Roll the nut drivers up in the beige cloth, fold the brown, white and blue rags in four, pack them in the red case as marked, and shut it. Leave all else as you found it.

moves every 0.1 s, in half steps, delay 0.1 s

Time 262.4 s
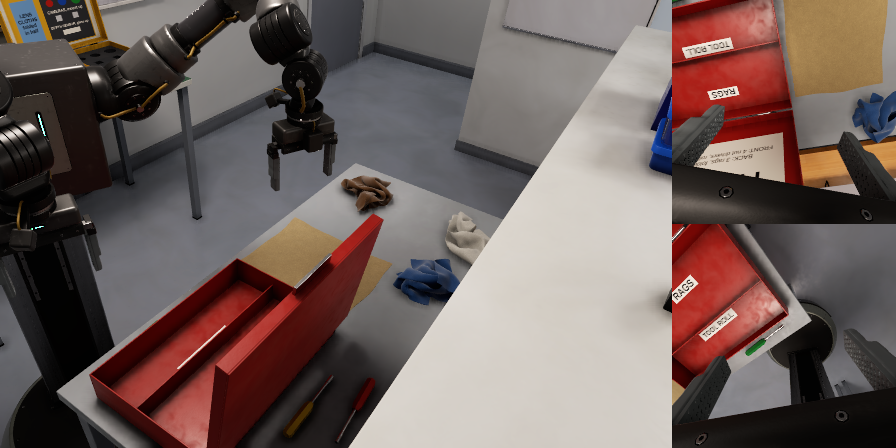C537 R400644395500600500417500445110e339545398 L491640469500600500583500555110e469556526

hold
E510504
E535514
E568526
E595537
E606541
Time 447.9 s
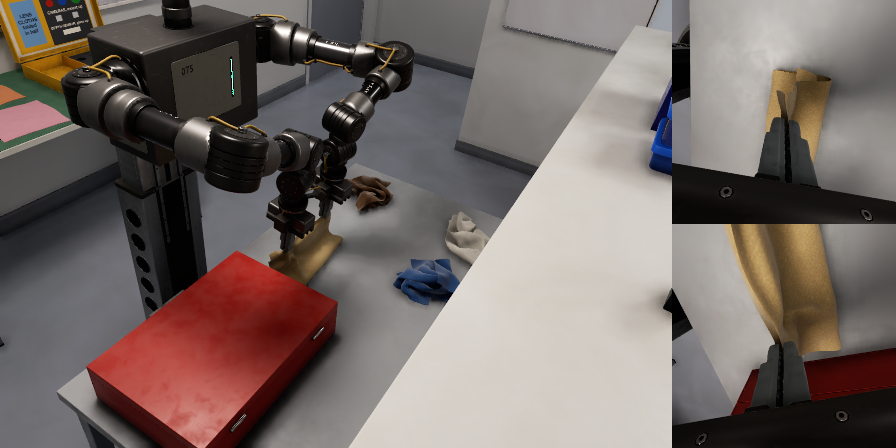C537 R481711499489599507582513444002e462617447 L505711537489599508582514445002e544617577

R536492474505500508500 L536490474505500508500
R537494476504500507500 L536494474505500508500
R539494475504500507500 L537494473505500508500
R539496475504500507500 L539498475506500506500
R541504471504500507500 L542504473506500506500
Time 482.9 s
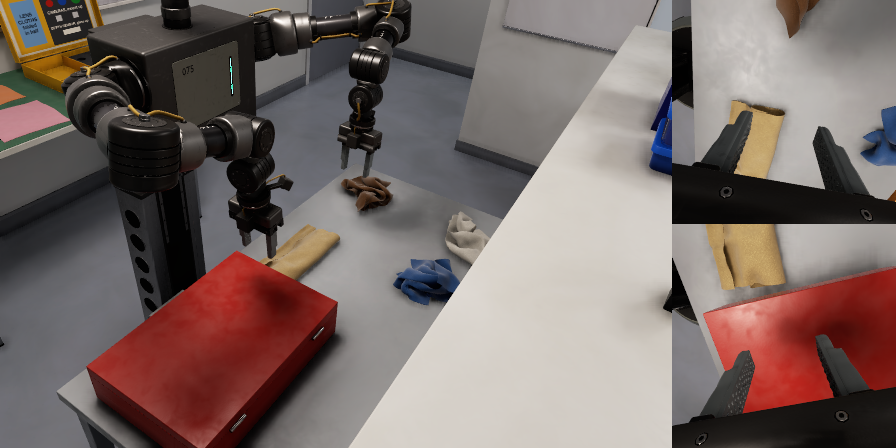C537 R469689472504600508585500448060e436599419 L524688562496600493585500448060e543601623

B491499565
L499500503 B491499569
R500500500 B492499566
B492499559
B493500548
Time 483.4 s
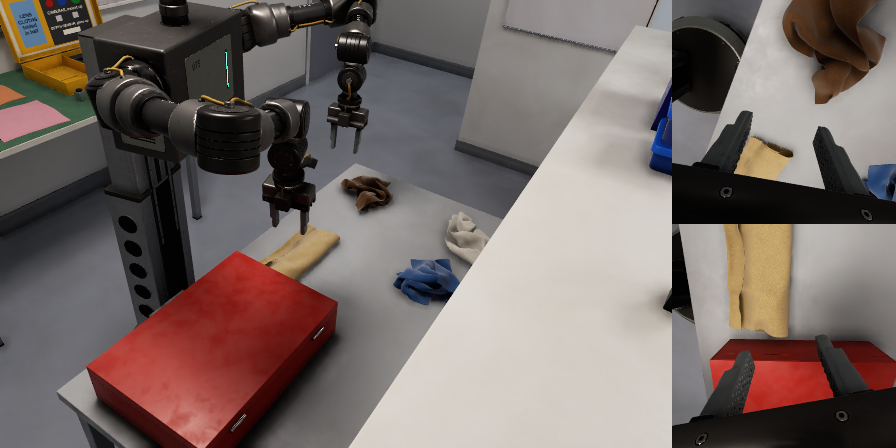C537 R485688494502600508595500470060e465599434 L516689594498600491595500470060e520601657

L500498498 B495500534
R497500497 L499498496 B498500519
R499500494 B499500508
L503500493 B500500508
B500500516
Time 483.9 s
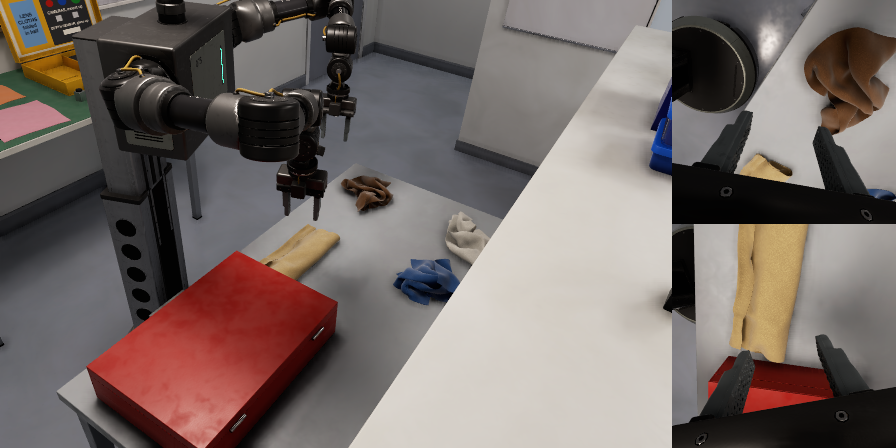C537 R490688504501600508598500481060e478599443 L509688608499600491598499481060e507601671

B500500526
L499500506 B500500535
B500500544
R500500502 B500500552
L498500500 B500500558
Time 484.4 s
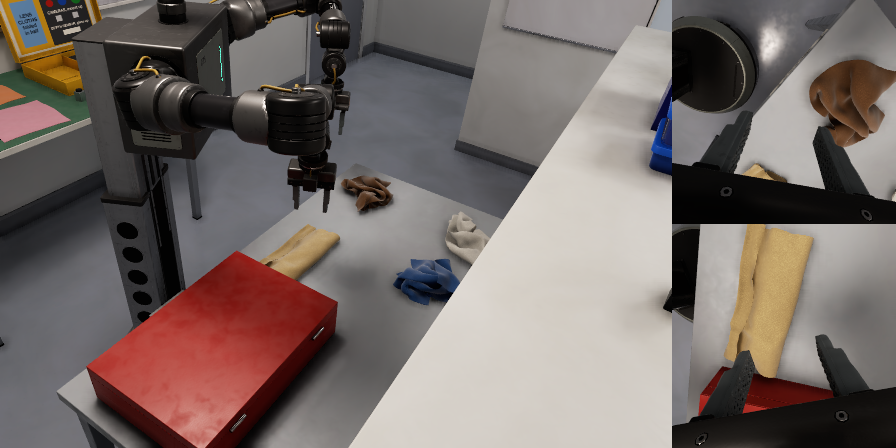C537 R495688513501600509600500490060e490599452 L505688617499600491599500490060e495601682

R500500502 L498500502 B500500563
B500500569
R498498502500498500500 B500500574
B500500577
R500500500 B500500579
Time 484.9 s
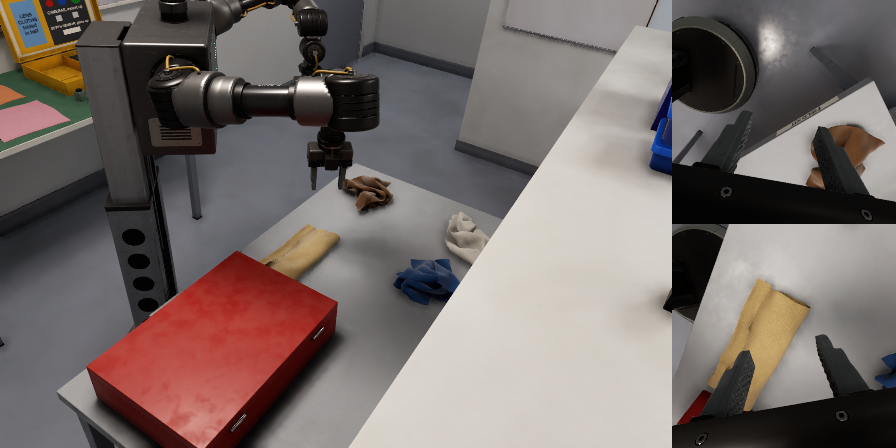C537 R505689538498600508599500514060e515599479 L490689642502600491599500514060e462601703

R500500500 B500500581
B500500582
B500500580
B500500579
B500500574
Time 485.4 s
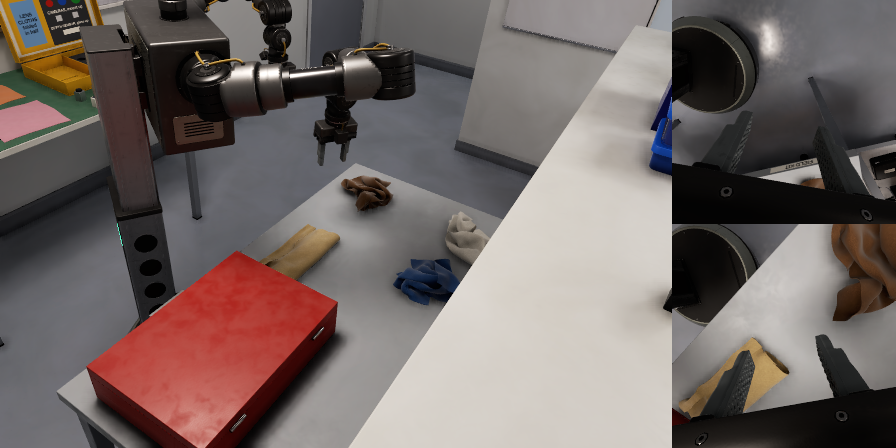C537 R507689576496600507588500547060e536599519 L459689669504600492589500546060e417601717

B500500573
B500500568
B500500561
B500500555
R500500497 B500500548
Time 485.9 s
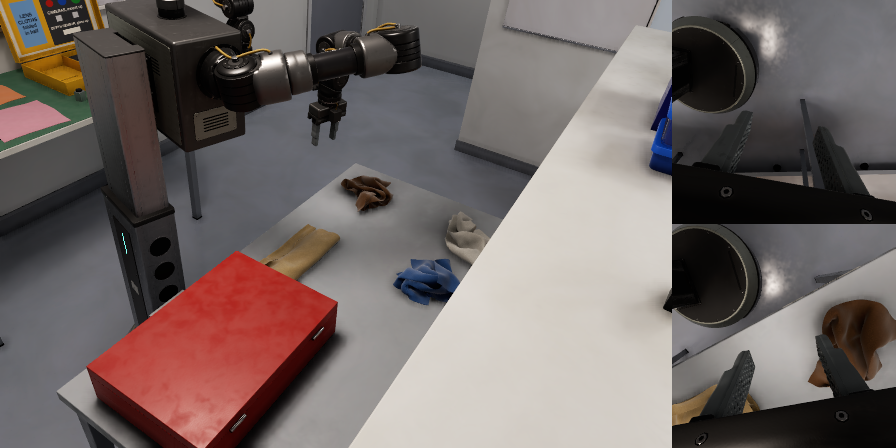C537 R501688602494600506574500567060e543599558 L431689681506600494575500566060e376601717

B500500540
L503500497 B500500531
R502500499 B500500522
B500500514
R503500498500502500500 L503498500 B501500505
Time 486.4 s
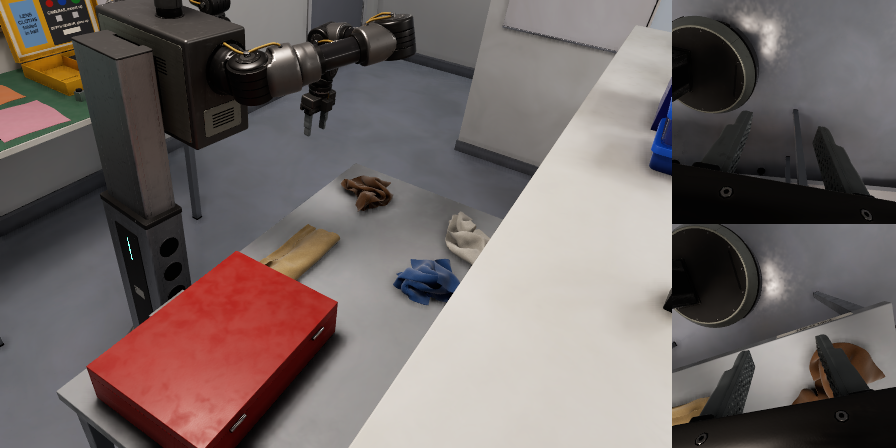C537 R494688619493600505563500578060e542599578 L412689685507600495563500577060e355601712

B507500500
B518500499
B529500500
B540500500
B549500500
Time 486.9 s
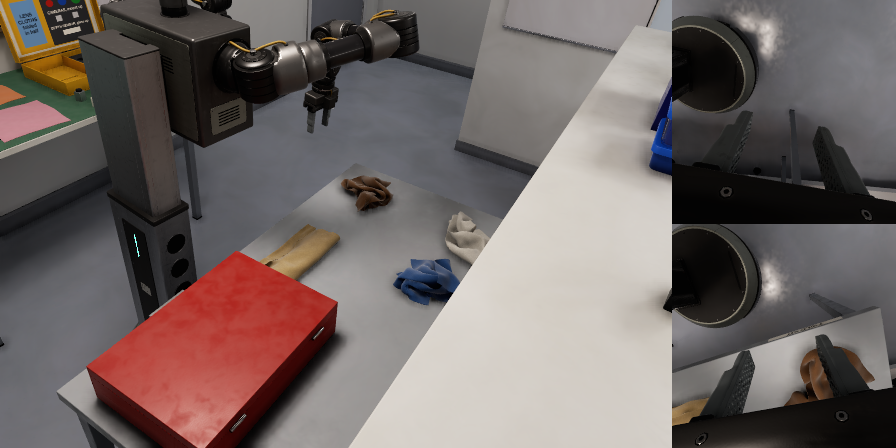C537 R496688622493600505562500578060e546599585 L414688688507600495563499578060e358601718

B556500500
B561500500
B564500501
B564500501
B563500500
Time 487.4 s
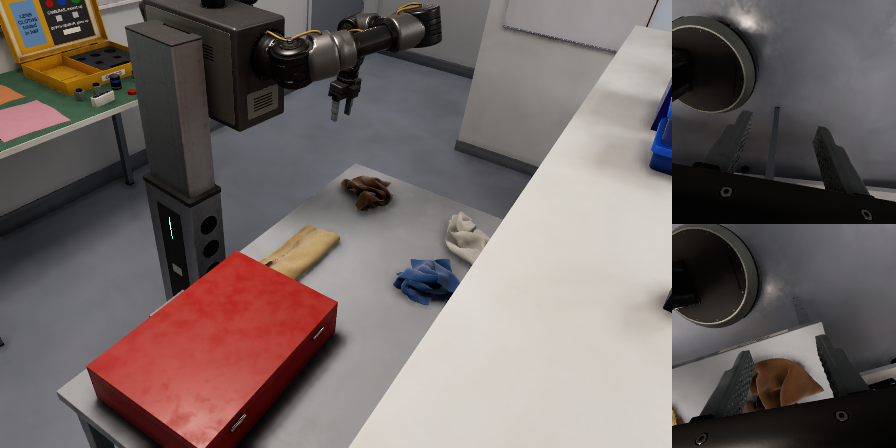C537 R517688649493600505562500578060e566599610 L435688715507600495563500578060e377601742

L499500498 B559500500
B554500501
B544500500
B534500500
B524500500
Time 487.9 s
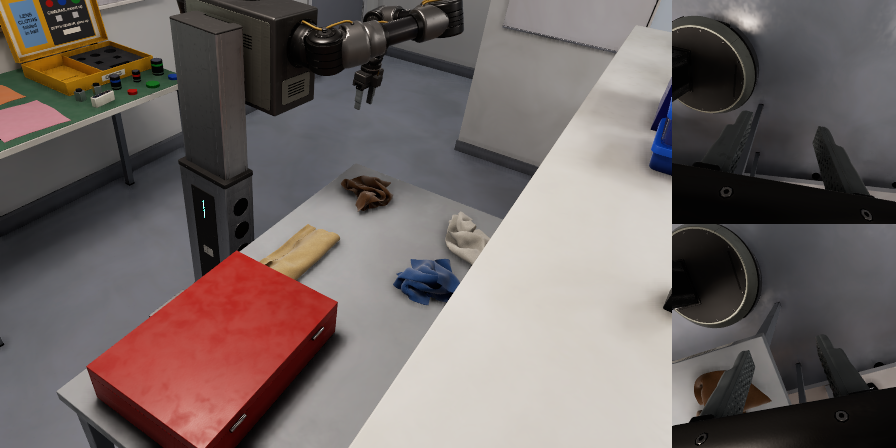C537 R536689674493600505562501578060e584599634 L454689740507600494562500578060e396601766

B512500500
B503500498
B500500493
B501500486
B502500479
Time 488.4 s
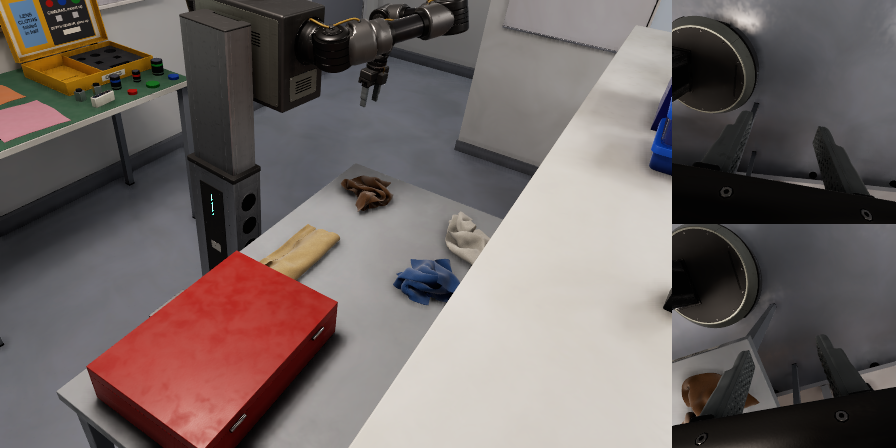C537 R540688678493600505563500578060e588599638 L458689744507600495563500578060e401601772

B502500472
R503502500 B503500466
B504500460
L500498497 B504500455
R500500497 L501500499 B504499448
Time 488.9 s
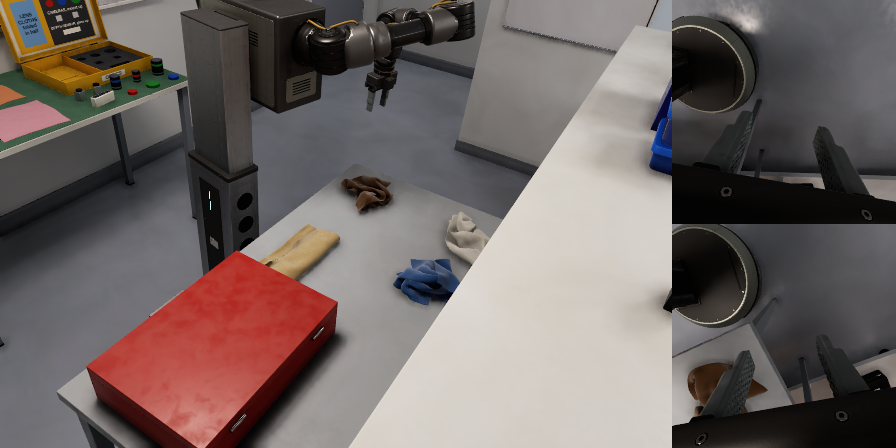C537 R546689668494600506571500570060e590599623 L473689743506600494571500570060e419601776

B505499443
B506499438
B506499433
L501498498 B506499430
B506499426
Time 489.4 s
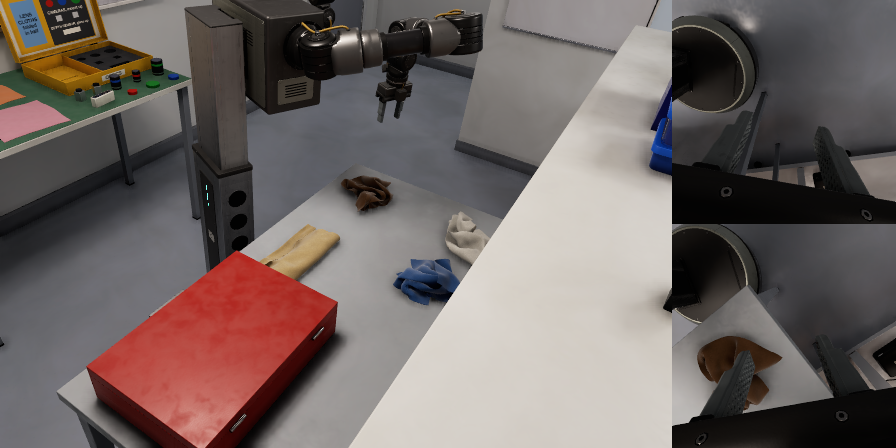C537 R556689646495600507585500553060e588600592 L501689735505600493585500552060e456601780

B507499423
L501500498 B507499420
R501500498 B507499419
B507499419
L498500499500502500500 B508499416
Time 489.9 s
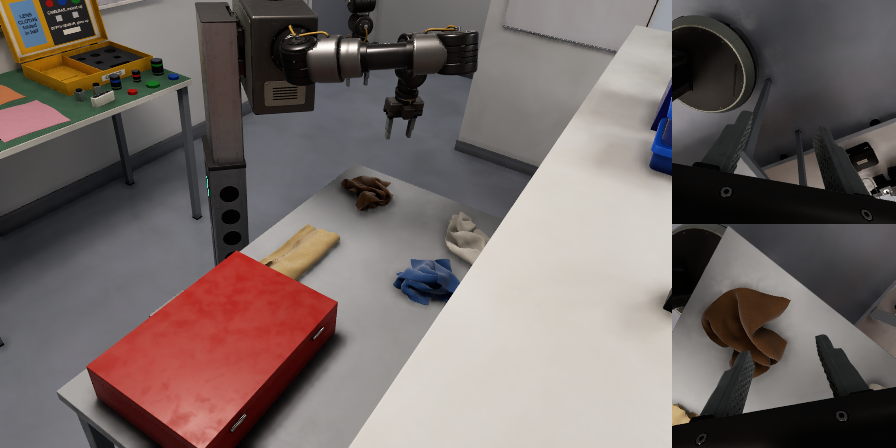C537 R560689614497600508597501525060e575600553 L534689715502600492597500525060e504601772

B507499416
B507499417
B507499418
B507499418
B507499422
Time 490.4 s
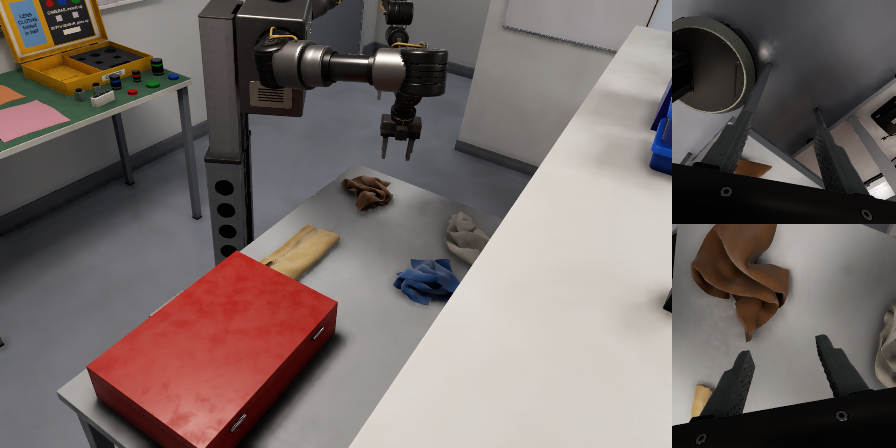C537 R554689580500600509600500494060e549599517 L561689685499600491600500492060e550601747

B507499424
B506499427
B506499430
L498498501 B505499435
B505499439
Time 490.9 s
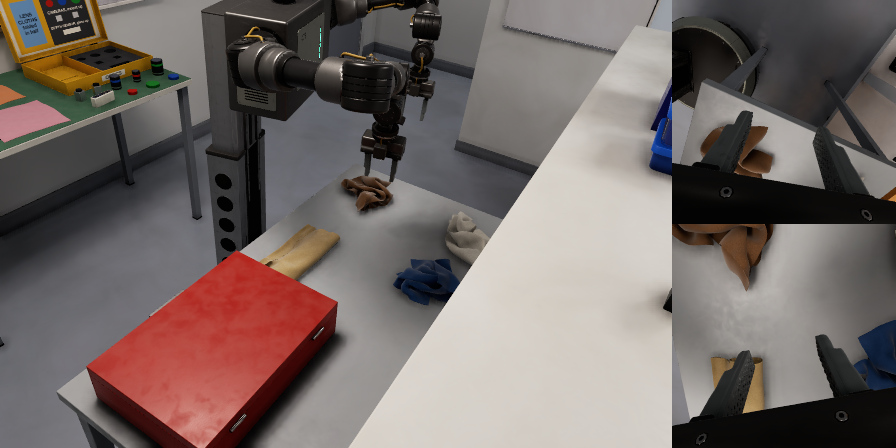C537 R541689555502600508595500468060e517600494 L575689654497600492594500467060e584601714

B505499443
L501500502 B504499449
L501500502 B503499456
R501498502 L499500503500498500500 B503499461
B503499466
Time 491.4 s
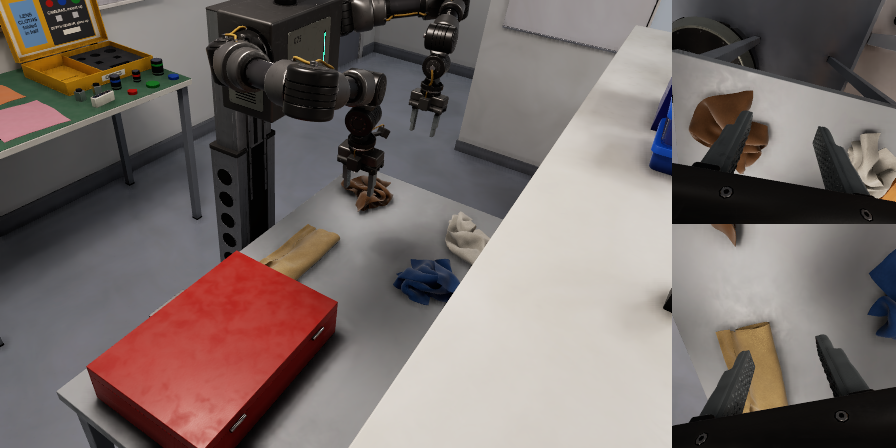C537 R525689536504600508585500447060e491600483 L581689625495600493584500446060e601601685

B502499473
L501500502 B502499480
R501500502 B501499487
L500500503 B500499494
hold
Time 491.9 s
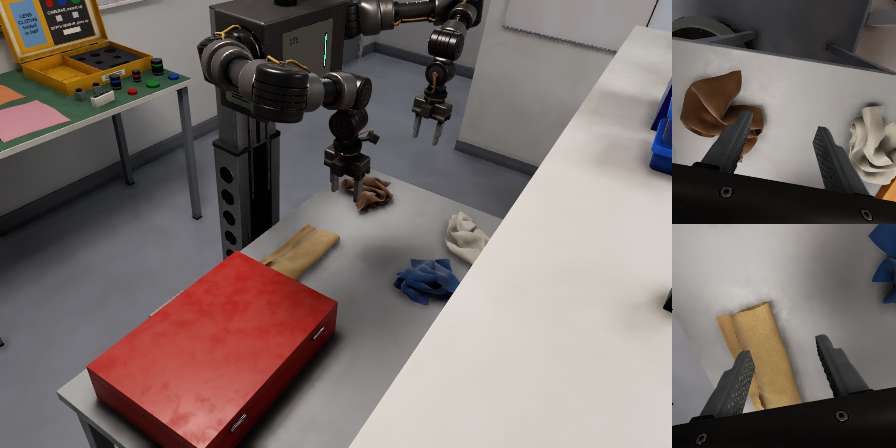C537 R517689530505600507579500439060e478599480 L581689613495600493579500439060e607601671

hold
hold
R500500500
L500500500
hold
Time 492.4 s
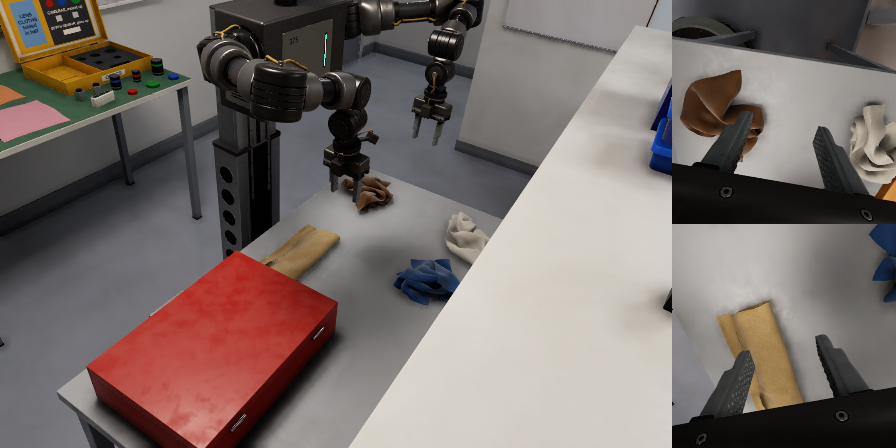C537 R517689530505600507579500439060e478599481 L581689613495600493579500439060e607601671

hold
hold
hold
R502504509500488497497 L496504501500510500497 B500500500
R503510520500474493500 L491510502502520499500
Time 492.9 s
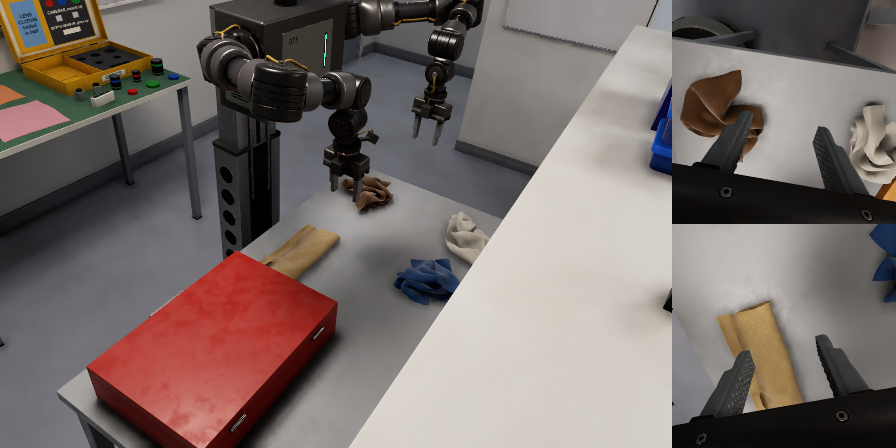C537 R517688530505600507580500439060e478599481 L581689613495600493579500438060e607601671

R504514532498468491496 L488516504500526497497
R504516535498468491494 L488518504500526497497
R506520541500468493500 L486520505499526498500
R506522545500468493500 L484522505502526499500
R506524548500468493500 L481524504502524499500
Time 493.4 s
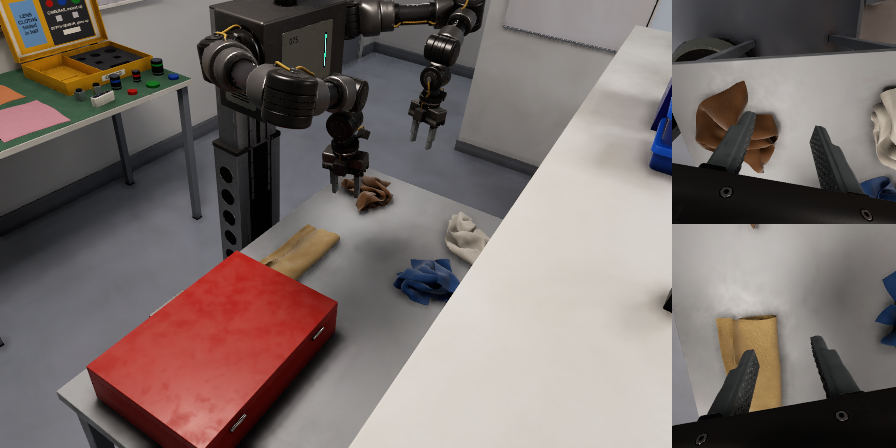C537 R518693539510599508593494464051e483603483 L578693614495600494563499422054e607604669

R504526552501468492495 L481524504500524497496
R506526555500468490500 L479526506499524498500
R506526558498468491497 L479528506499526498500
R507528562498468491500 L479530506502526499500
R507530562500468493500 L478530507502524499497
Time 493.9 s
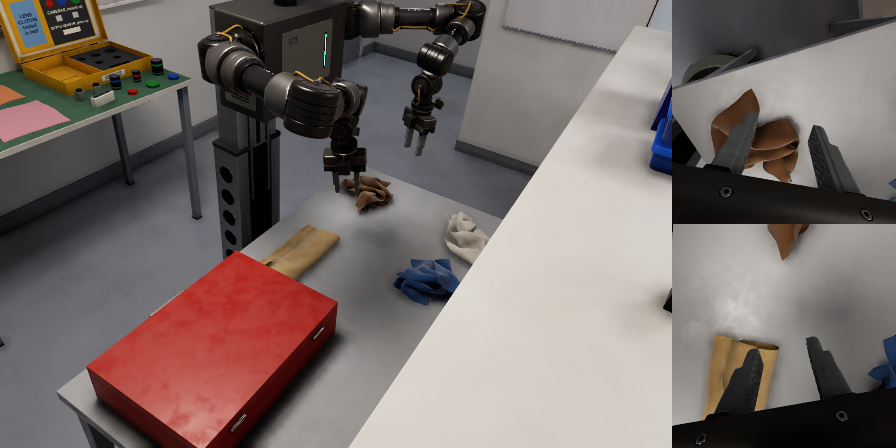C537 R520699553514598511599487492043e493610489 L572700615495600496544498410050e608609665

R507530562500468493500 L478530507500524497500
R507530562501468492495 L476530505500526497500
R505530564500468490500e541532544 L478530507500526497500e496518475
R505532564500468490497e539534548 L478532507502526499496
R507530562498468491500 L478530507500524500500
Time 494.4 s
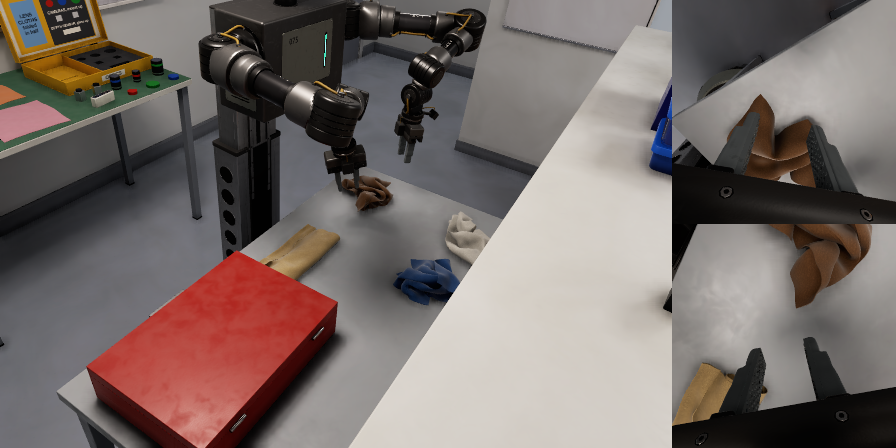C537 R521707567517597515597481517038e505620499 L567707617497600498525499403047e608615659

R507528562500468493500 L478530507499524498500
R507526560500468493500 L478528504499526498500
R504526559501468492495 L478528504500526497496
R505526554500468490500 L481526504500524497500
R504524549500468490497 L481524504502524499500
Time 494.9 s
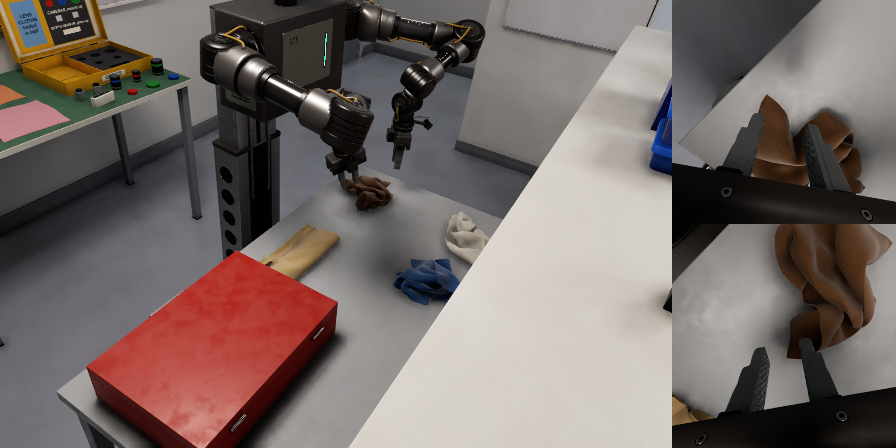C537 R523715584519596520585474546030e513629511 L561715618498600499501499400039e607622654

R504522545500470493500 L484522505502524499500
R502520543500468493497 L486520505500526497496
R503516538498468491500 L488518504500526497500
R501514532500468490500 L490514503500526497500
R502510526501468492500 L491512502502526499500
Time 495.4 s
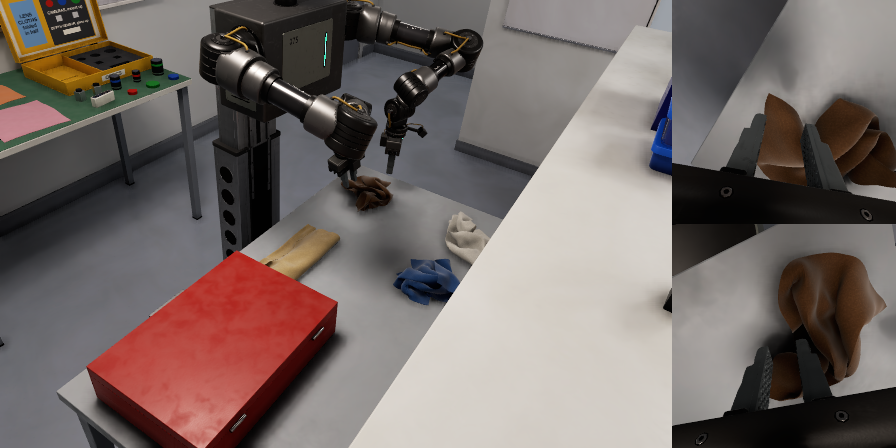C537 R524720595520595525566469568024e516637518 L558721620499600500478500402035e606628649

R502508519500470493500 L493508500500522500500
R501504512499480496500 L496506501500514500500
R500502503500494497497 L498502501500506500497
L500500500500502500497
R500500500500500500500 L500498500500500500497
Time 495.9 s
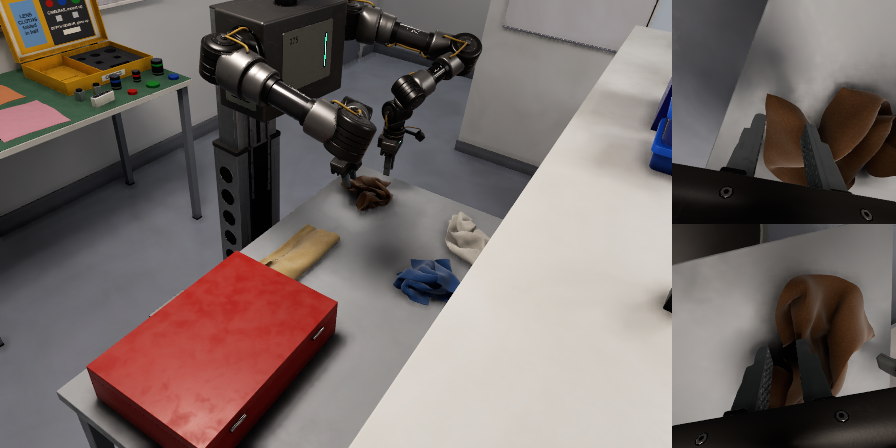C537 R524721598519594528552466578024e515640519 L557722620500600500465500406032e605630648

Re504492502
R500498500 L500500500
hold
hold
hold
R502508499509500496500 L498506501
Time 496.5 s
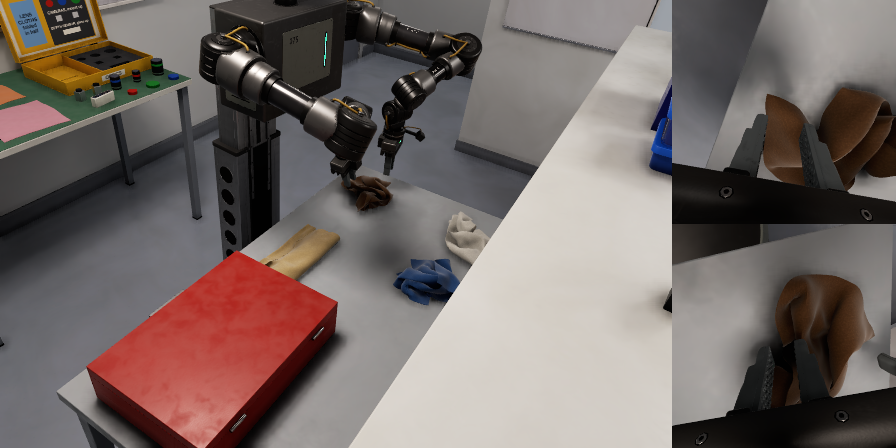C537 R525721598519594528552466578021e516639520 L557722620500600500465500406032e605630648

R500514497517500490500 L498512501
R501522492522500486500 L498518501
R501522492522500486500 L497520500
R502526493522502486500 L497522502
R505524496522502486500 L500522503
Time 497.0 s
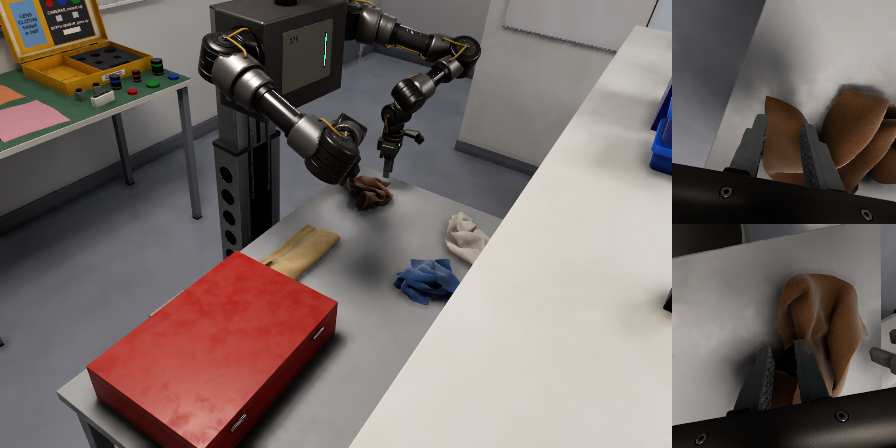C537 R525725597526588540549452573021e504650508 L556726620500600500465500406032e605633649

R504522499522500486500 L500522503499500498500
R504518499519500486500 L498520501
R503518500513500490500 L500516500
R504518505 L500514500
R506514511 L500512500
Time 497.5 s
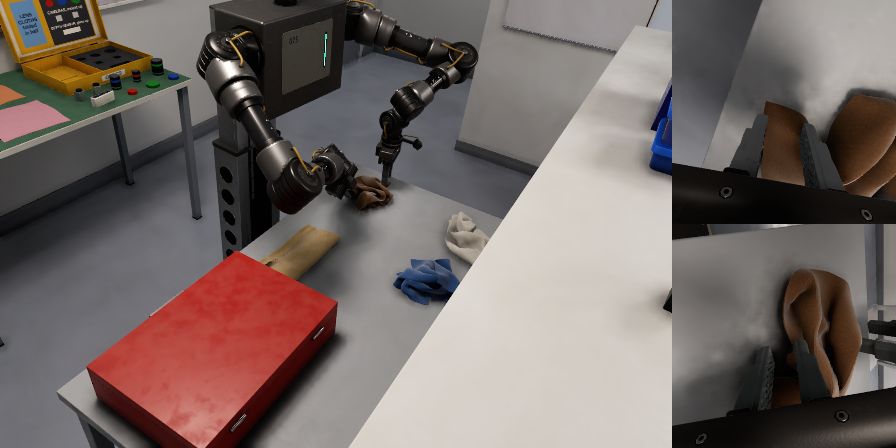C537 R526730597535577553543436564021e484665499 L556731620500600500466500406032e604638650

R509510516 L501512502
R509504516 L500510500
R510502513 L500508500
R511502514 L499506498
R513502518 L500506500
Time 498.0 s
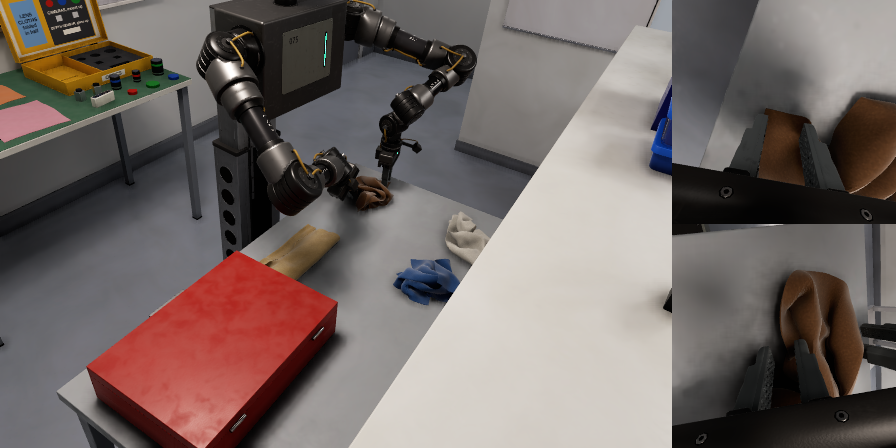C537 R528733600535577554543436563022e486667502 L556734620500600500466500406032e603640650

R512502519 L501506502
R509502516 L501504502e500498497
R506502511 Le502496496
hold
hold
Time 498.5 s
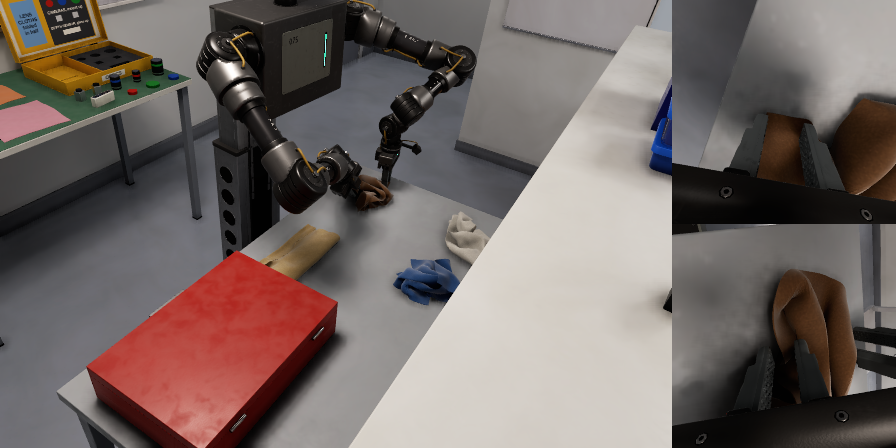C537 R530733603535577553543436563021e488668505 L556735620500600500466500406032e603640650

hold
hold
L501502502
L500504500
L500506500
R501502502500500500496 L500506500500500500495
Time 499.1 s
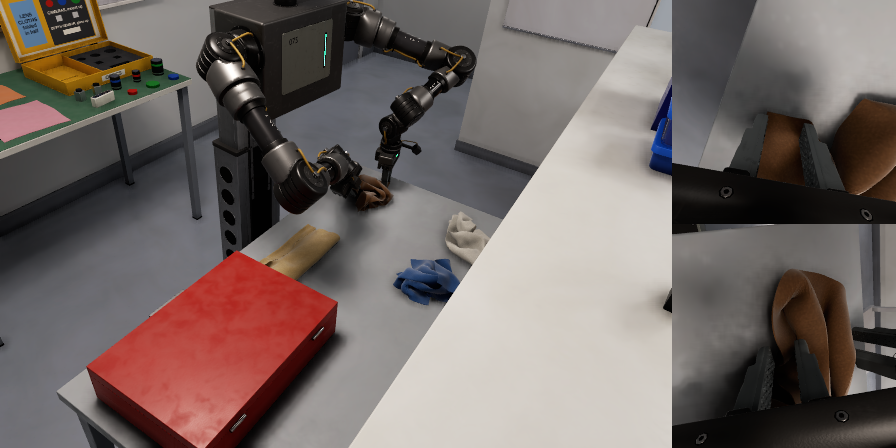C537 R530733603536577553543436563021e489668505 L556735620500600500466500406032e603641650

R502504503 L500504500
R502504503500500500493 L499504498500500500490
R502502503 L500504497
R502502503502500499496 L499504496500500500495
R502502503 L498504494
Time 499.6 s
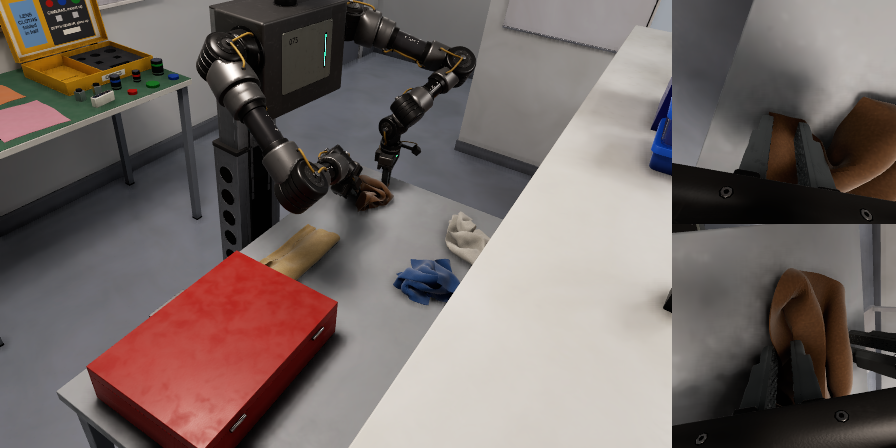C537 R530733604536577553543436564014e489668505 L556735620500600499466500406022e603641650

R502502503500500500497 L499504496500500500495
R504504505 L499504496
R504504505 L499504496500500500496
R504504505
R504504505500500500497 L499504496500500500497
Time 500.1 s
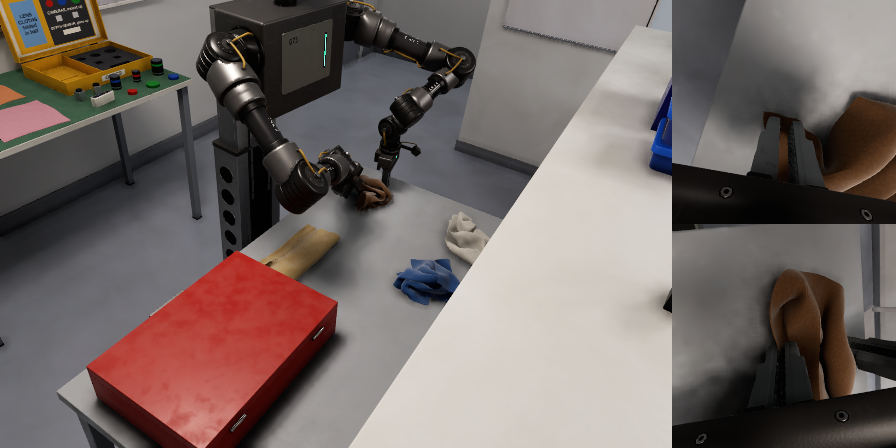C537 R531734605536577553543436563005e489669506 L556735619500600499466499406010e603641649

R505504506 L499502496
L499504496500500500495
L498504494
R502504503
hold
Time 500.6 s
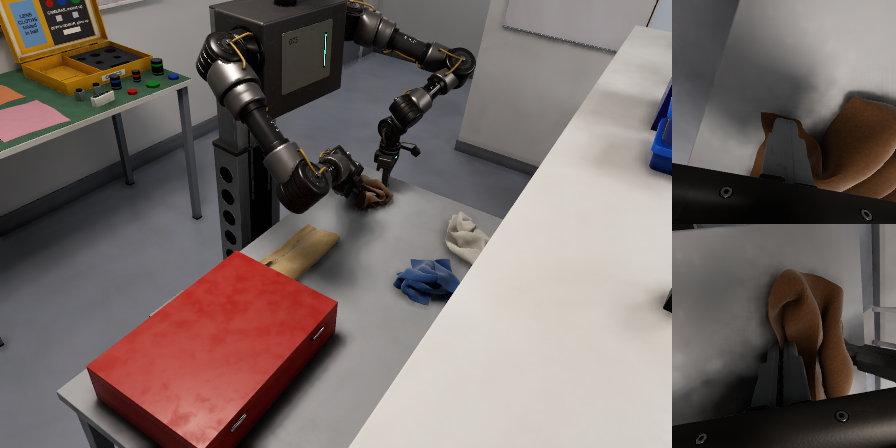C537 R531734606536577553543436563002e490669507 L555736618500600499465500406000e602641647

R501502502 L499502498
hold
L500504500
hold
hold
L500490500501498502510
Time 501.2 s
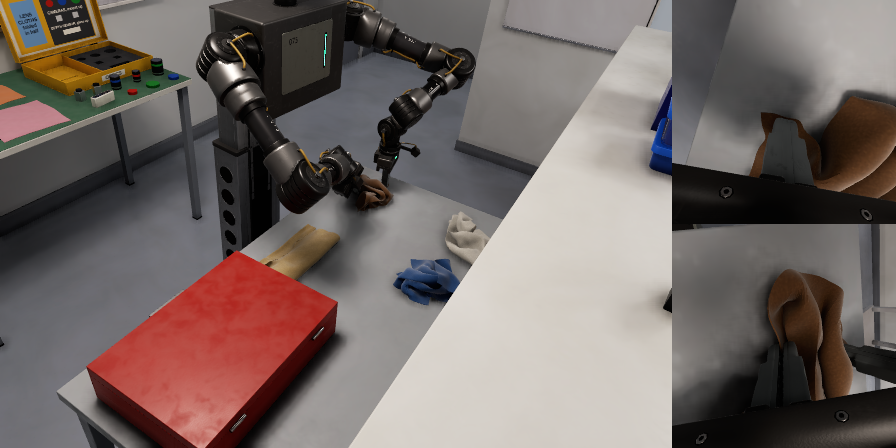C537 R531734606536576554543436563002e490669507 L555736617501600499465500406000e602641647

L500480500501498502519
L499478498
L498482497500500500526
L496484495
L496486495501500502515
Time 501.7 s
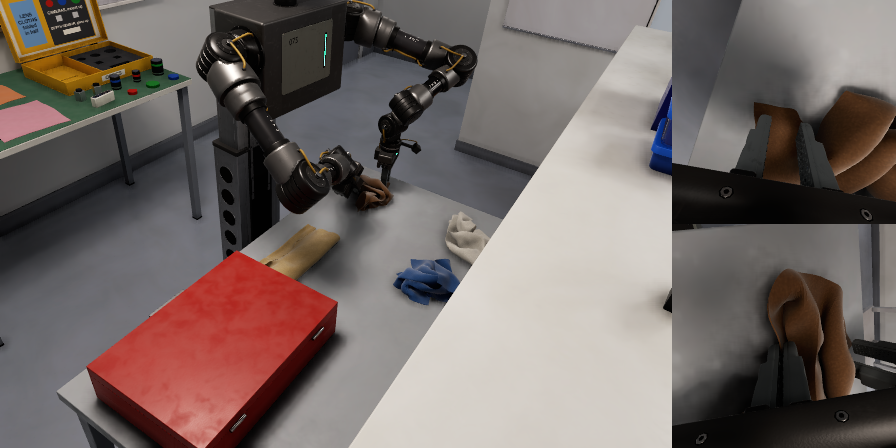C537 R531734606536576554543436563002e490669507 L555732617500600500466500406033e603638646

L496490498
L498494497
L499502498
L500510500
L501518502
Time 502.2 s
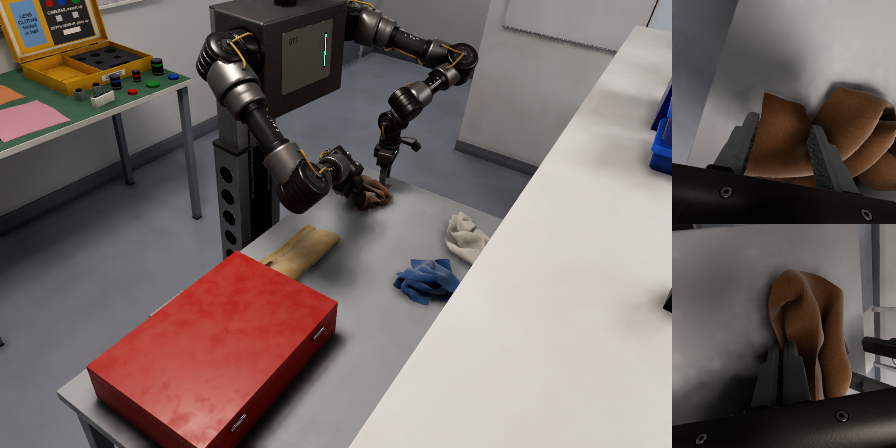C537 R531734606536576554543436563002e490669507 L554730616499600500466500406048e603637644

L500524500
L500524500
L500520500
hold
hold
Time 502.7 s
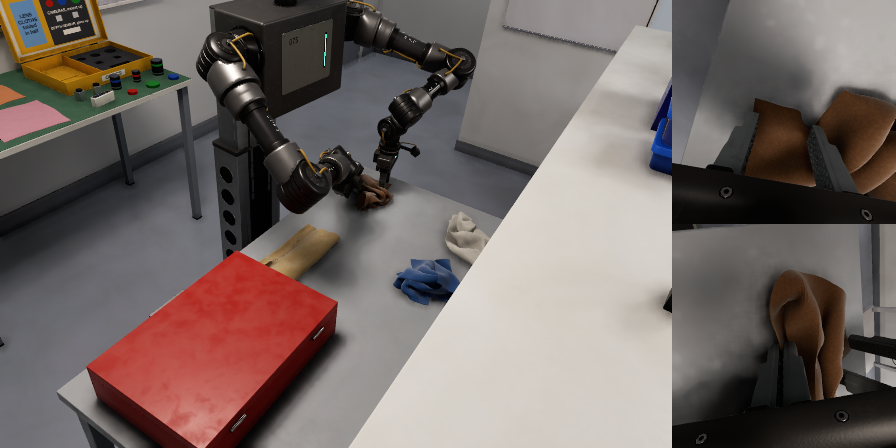C537 R531734606536576554543436563002e490669507 L554735616499600501466500406048e602641645

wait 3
L500504500
hold
hold
L501504502502500499494
L500504500
L500504500502500499490
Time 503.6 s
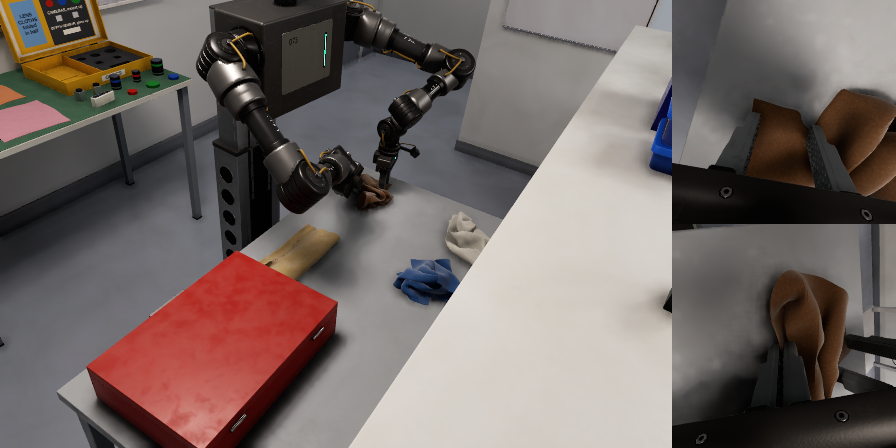C537 R531734606536576554543436563002e490669507 L554735616499600500466500406042e602642646

L499504498
L502504499500500500495
L500504497
L502504499500500500495
L500506497
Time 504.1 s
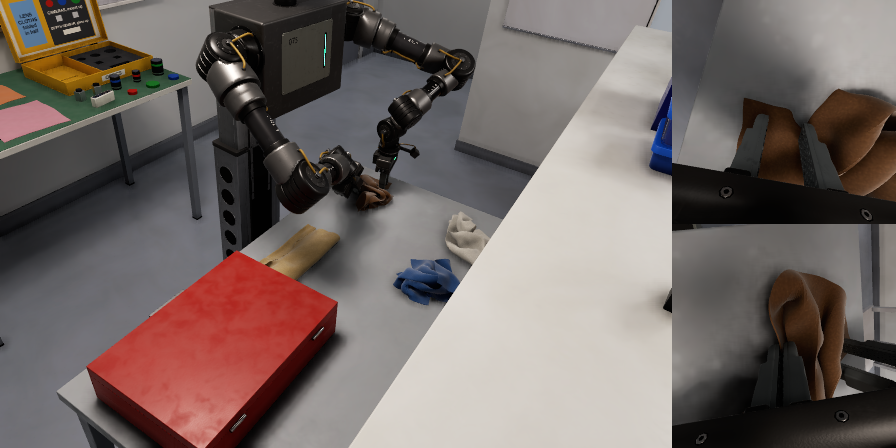C537 R531734606536576554543436563002e490669507 L554735616499600500466500406031e602642645

L499504498502500499494
L500504497
L502506499502500499495
hold
L500504500500500500495
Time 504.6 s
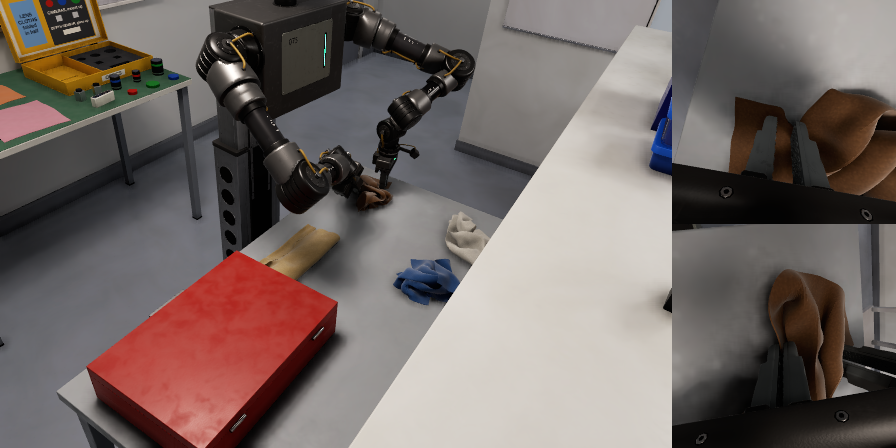C537 R531734606536576554543435563002e490669507 L554735615499600500466500406015e602642644

L499504498
L499504498500500500497
hold
L500504497502500499495
hold
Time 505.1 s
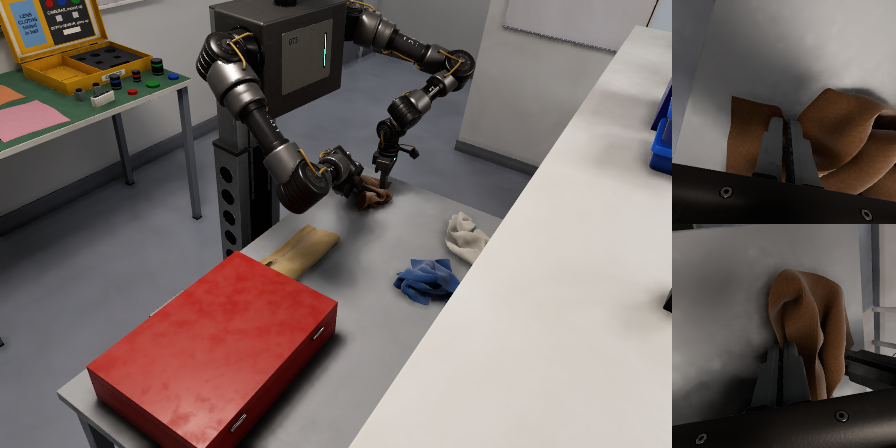C537 R531734606536576554543436563002e490669507 L553735614499600500466500406000e601642644

L500506497
hold
L500504500
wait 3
L506504505
L513504510
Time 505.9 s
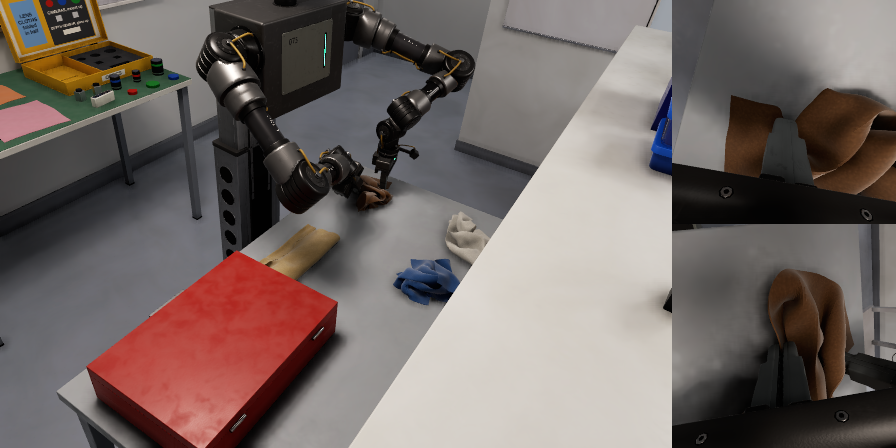C537 R531734606536576554543436563002e490669507 L553735614500600501466501406000e601642643

L520504517499500498500
L526506521
L529506526
L530506527
L532506529
